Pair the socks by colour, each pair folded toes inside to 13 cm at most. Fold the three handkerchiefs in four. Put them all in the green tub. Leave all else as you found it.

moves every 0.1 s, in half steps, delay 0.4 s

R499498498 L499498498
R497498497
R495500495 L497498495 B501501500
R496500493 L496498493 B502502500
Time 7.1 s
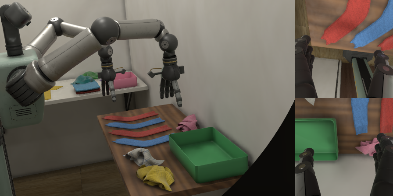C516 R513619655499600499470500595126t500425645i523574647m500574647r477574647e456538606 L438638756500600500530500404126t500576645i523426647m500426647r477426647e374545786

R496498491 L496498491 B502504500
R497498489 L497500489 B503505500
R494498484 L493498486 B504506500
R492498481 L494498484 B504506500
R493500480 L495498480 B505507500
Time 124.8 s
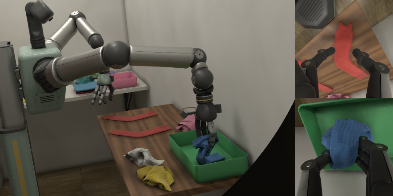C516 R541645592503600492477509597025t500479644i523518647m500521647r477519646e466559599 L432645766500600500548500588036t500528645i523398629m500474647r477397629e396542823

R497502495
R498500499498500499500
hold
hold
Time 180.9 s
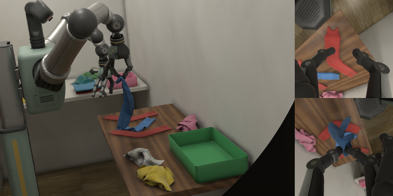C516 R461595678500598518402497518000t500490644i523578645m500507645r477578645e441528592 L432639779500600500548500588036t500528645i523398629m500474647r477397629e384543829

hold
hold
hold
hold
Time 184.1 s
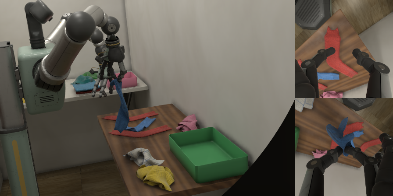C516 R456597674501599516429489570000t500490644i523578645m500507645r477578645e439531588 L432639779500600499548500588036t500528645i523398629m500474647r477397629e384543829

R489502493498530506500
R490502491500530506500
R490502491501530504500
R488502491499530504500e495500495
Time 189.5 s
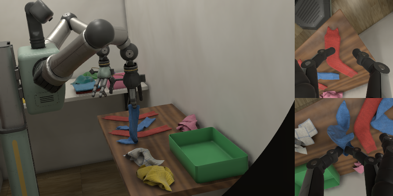C516 R474628671500600505505495600000t500490644i523578645m500507645r477578645e455539598 L432639779500600500548500588036t500528645i523398629m500474647r477397629e384543829

R531528502496498499500
R531528502497498497500
R530526504499498498500e516504525
R528526503498496499500
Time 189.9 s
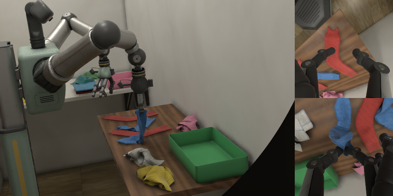C516 R482635671499600503502497600000t500490644i523578645m500507645r477578645e460542603 L432639779500600500548500588036t500528645i523398629m500474647r477397629e384543829

R528526503500494500500
R528528503501492498500
R526526503501492498500
R524524502500492500500e517524515
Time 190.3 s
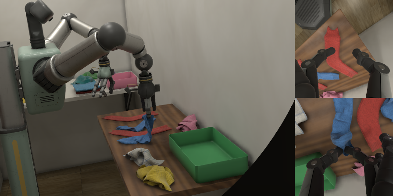C516 R488641672500600501501499600000t500490644i523578645m500507645r477578645e464543608 L432639779500600500548500588036t500528645i523398629m500474647r477397629e384543829

R526524505500494500500e520534511
R526524503501494498500
R524522502501494498500
R522522502500494500500
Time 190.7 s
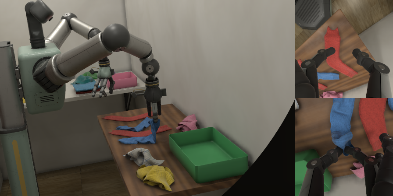C516 R494647673500600500495500600000t500490644i523578645m500507645r477578645e467547611 L432639779500600500548500588036t500528645i523398629m500474647r477397629e384543829

R522522504500494500500
R522522504501494498500
R522520504501494498500
R518518503500494500500e512522511
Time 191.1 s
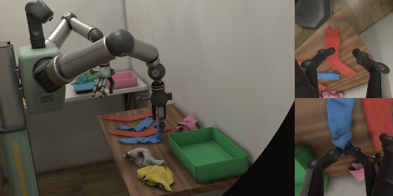C516 R500652674500600501490499600000t500490644i523578645m500507645r477578645e470551613 L432639779500600500548500588036t500528645i523398629m500474647r477397629e384543829

R518518503500494500500e512528509
R518516503500496500500e511522513
R518516503501496498500
R516514502501494498500
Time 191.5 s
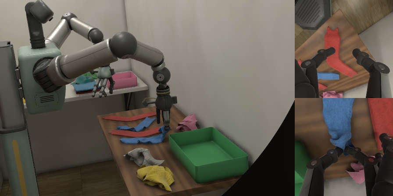C516 R505657675500600501486499599000t500490644i523578645m500507645r477578645e472555616 L432639779500600500548500588036t500528645i523398629m500474647r477397629e384543829

R514512502
R512512501500496500500
R510512501500496500500
R510510501
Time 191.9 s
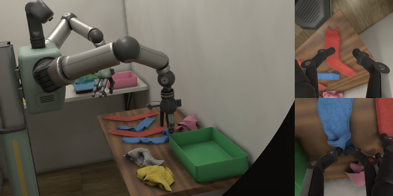C516 R510661675500600501482499598000t500490644i523578645m500507645r477578645e474558618 L432639779500600500548500588036t500528645i523398629m500474647r477397629e384543829

R508508502500498500500
R504504501
hold
hold
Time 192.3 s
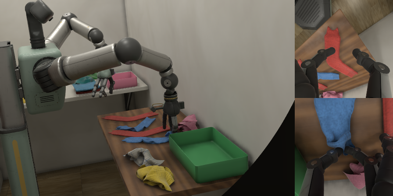C516 R513664676500600501479499598000t500490644i523578645m500507645r477578645e475560620 L432639779500600500548500588036t500528645i523398629m500474647r477397629e384543829

R499498498501494498500
R499498498501488498500e501508496
R499498498500482500500e503514497
R499498498500480500500
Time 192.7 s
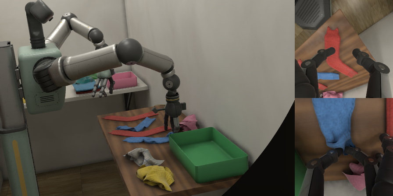C516 R514665676499600501478499598000t500490644i523578645m500507645r477578645e475560621 L432639779500600500548500588036t500528645i523398629m500474647r477397629e384543829

R499498498500478500500
R499498496500476500500
R499496496500474500500
R499496496500472500500
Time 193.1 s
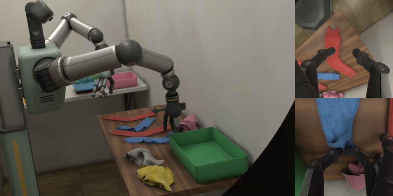C516 R514665676500600501467499594000t500490644i523578645m500507645r477578645e475562620 L432639779500600500548500588036t500528645i523398629m500474647r477397629e384543829

R499498496500470500500
R499498496500468500500e501506502
R499498496500466500500e502512499
R499498496500466500500
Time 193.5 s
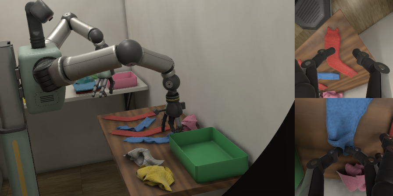C516 R514664675500600501452499588000t500490644i523578645m500507645r477578645e475561620 L432639779500600499548500588036t500528645i523398629m500474647r477397629e384543829

R502498494500466500500
R500498494500466500500
R499496496501464498500
R499496496501464498500
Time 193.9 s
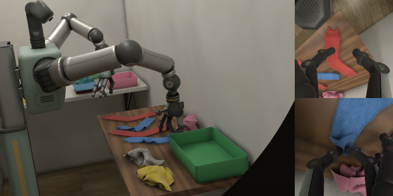C516 R514664674499600501432499573000t500490644i523578645m500507645r477578645e475562619 L432639779500600500548500588036t500528645i523398629m500474647r477397629e384543829

R499498496500464500500e501504502
R499498496500464500500e503512503
R500498494500466500500
R500498494500468500500
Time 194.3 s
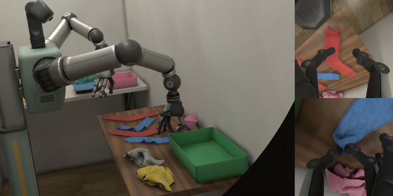C516 R514664674500600501415499553000t500490644i523578645m500507645r477578645e475560619 L432639779500600499548500588036t500528645i523398629m500474647r477397629e384543829

R499498496500468500500
R499498496500468500500
R501498496500468500500
R499498496500470500500e502506501
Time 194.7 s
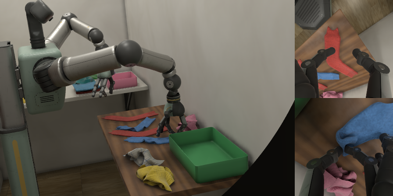C516 R515664672499600501404499529000t500490644i523578645m500507645r477578645e475561618 L432639779500600500548500588036t500528645i523398629m500474647r477397629e384543829

R499498498500474500500e503514497
R499498496500476500500
R501496498501476498500
R499496498501480498500
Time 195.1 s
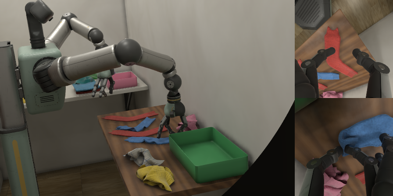C516 R515664672499600500400499505000t500490644i523578645m500507645r477578645e475561618 L432639779500600500548500588036t500528645i523398629m500474647r477397629e384543829

R499498498500482500500
R499498498500486500500
R499498498500492500500
hold
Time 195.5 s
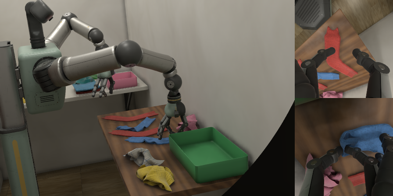C516 R515664671499600500401500487000t500490644i523578645m500507645r477578645e474561617 L432639779500600500548500588036t500528645i523398629m500474647r477397629e384543829

hold
hold
hold
hold
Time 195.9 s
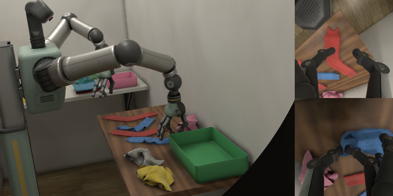C516 R515664671499600500402499478000t500490644i523578645m500507645r477578645e474561617 L432639779500600500548500588036t500528645i523398629m500474647r477397629e384543829

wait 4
Rt500506497i500502499m500491496r500502499
Rt500502499i500511495m500497498r500511494
Rt500497501i500519489m500504501r500514492
Rt500495501i500521486m500506501r500518489
Rt500494501m500507502r500516489
Rt500496500m500504501
Rt500497500i500503497m500503500
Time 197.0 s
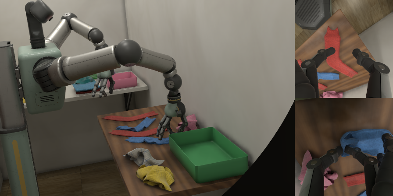C516 R515664671499600500402499478001t500489644i523588640m500508645r477586641e474561617 L432639779500600500548500588036t500528645i523398629m500474647r477397629e384543829

Rt500498500m500502500r500502498
hold
Ri500503497
Rt500497500m500502500r500502498
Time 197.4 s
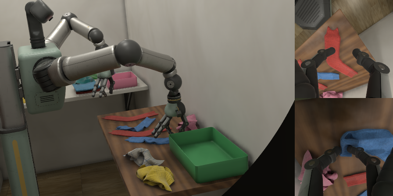C516 R515664671499600500402499478012t500484645i523602630m500514647r477602630e474561617 L432639779500600500548500588036t500528645i523398629m500474647r477397629e384543829

R500498500
Rt500498500m500502500
hold
Rt500498500m500503500
R500498500m500502500
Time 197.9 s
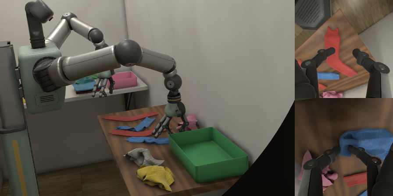C516 R515664671499600500402499478017t500482645i523600631m500516647r477600631e474561617 L432639779500600500548500588036t500528645i523398629m500474647r477397629e384543829

R502498501t500498500m500502500
R504500501
R510500503
R515500506
R521500507
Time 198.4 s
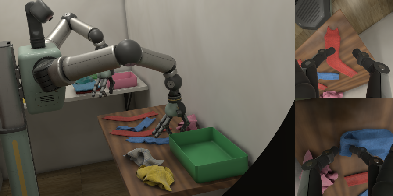C516 R516664671499600500402499478023t500479645i523601631m500519647r477600631e475561618 L432639779500600500548500588036t500528645i523398629m500474647r477397629e384543829

R525500508
R527500509
R525500507
R521500506
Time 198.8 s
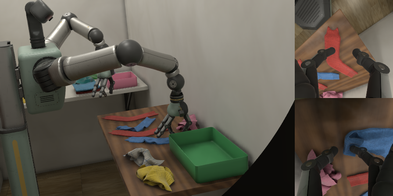C516 R519664672499600500402499478024t500479645i523601631m500520647r477600631e476561621 L432639779500600500548500588036t500528645i523398629m500474647r477397629e384543829

R515498504
R507494504t500499500m500501500
R501488502
R498476501t500498500m500502500
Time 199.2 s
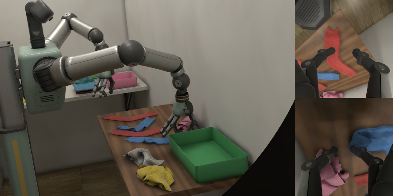C516 R525664674499600500402499478024t500478645i523601631m500520647r477600631e477563626 L432639779500600500548500588036t500528645i523398629m500474647r477397629e384543829

R497464503
R497454505t500498500m500502500
R496448507
R497454505
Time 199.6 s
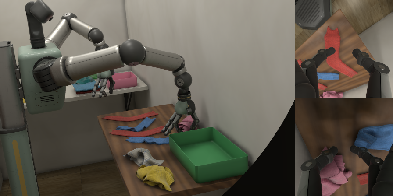C516 R526662675499600500402499478026t500478645i523601631m500521647r477600631e477562627 L432639779500600500548500588036t500528645i523398629m500474647r477397629e384543829

R496476501
hold
hold
hold
